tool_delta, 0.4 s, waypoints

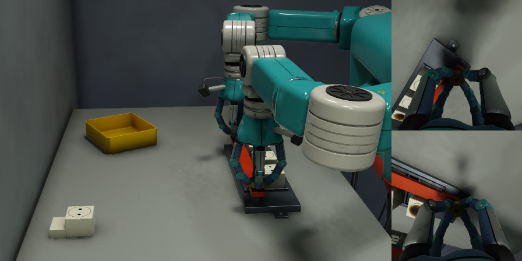R 93 451 1252, 0 100 0, 25 0 97, 22, tips 0 -17 123, 18 0 122, 0 18 122, -18 0 122. L 114 450 985, 0 100 0, -3 0 -100, 22, tips 0 18 122, 18 0 123, 0 -18 123, -18 0 123. Base. Camera 508, 0 34 94, 100 0 0

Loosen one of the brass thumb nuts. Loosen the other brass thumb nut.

R500500498500500509495t500499500i501500500m500501500r499500500 L500500499500499508495t500501500i501500500m500499500r499500500 B500500500
